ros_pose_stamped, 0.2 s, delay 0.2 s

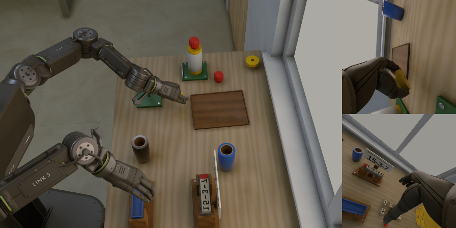R 557 -115 305, 0 0 -100, 100 0 0, 81, tips 13 -10 103, 18 89 104, 3 90 105, -11 90 102, -24 88 86. L 542 400 61, 14 55 -82, -97 24 0, 47, tips 13 -14 105, 19 -75 107, 6 -72 106, -9 -36 47, -18 -35 43. Base. Camera 827 -567 1239, -19 59 -78, 97 22 -7
right_pose: {position: {x: 0.5567, y: -0.1145, z: 0.3055}, orientation: {x: -0.707, y: -0.707, z: 0.001, w: 0.000}}
right_gripper: {position: 0.0806}
right_thumb: {thumb_x: 0.0125, thumb_y: -0.0104, thumb_z: 0.1033}
right_index: {index_x: 0.0177, index_y: 0.0890, index_z: 0.1043}
right_middle: {middle_x: 0.0033, middle_y: 0.0896, middle_z: 0.1053}
right_ring: {ring_x: -0.0105, ring_y: 0.0899, ring_z: 0.1022}
right_little: {little_x: -0.0237, little_y: 0.0878, little_z: 0.0858}
left_pose: {position: {x: 0.5421, y: 0.4001, z: 0.0613}, orientation: {x: -0.590, y: 0.750, z: 0.182, w: 0.235}}
left_gripper: {position: 0.0470}
left_thumb: {thumb_x: 0.0134, thumb_y: -0.0135, thumb_z: 0.1046}
left_index: {index_x: 0.0193, index_y: -0.0748, index_z: 0.1067}
left_middle: {middle_x: 0.0055, middle_y: -0.0715, middle_z: 0.1056}
left_ring: {ring_x: -0.0089, ring_y: -0.0357, ring_z: 0.0470}
left_little: {little_x: -0.0184, little_y: -0.0353, little_z: 0.0427}
base: {forward: 0.0000, left: 0.0000, turn_left: 0.000}

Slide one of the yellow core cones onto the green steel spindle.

right_pose: {position: {x: 0.5567, y: -0.1144, z: 0.3054}, orientation: {x: -0.707, y: -0.707, z: 0.002, w: 0.000}}
left_pose: {position: {x: 0.5445, y: 0.4132, z: 0.0323}, orientation: {x: -0.517, y: 0.753, z: 0.228, w: 0.335}}
left_gripper: {position: 0.0320}
left_thumb: {thumb_x: 0.0151, thumb_y: -0.0387, thumb_z: 0.0985}
left_index: {index_x: 0.0190, index_y: -0.0675, index_z: 0.1075}
left_middle: {middle_x: 0.0057, middle_y: -0.0517, middle_z: 0.0998}
left_ring: {ring_x: -0.0090, ring_y: -0.0358, ring_z: 0.0467}
left_little: {little_x: -0.0179, little_y: -0.0349, little_z: 0.0427}
base: {forward: 0.0001, left: 0.0002, turn_left: 0.000}
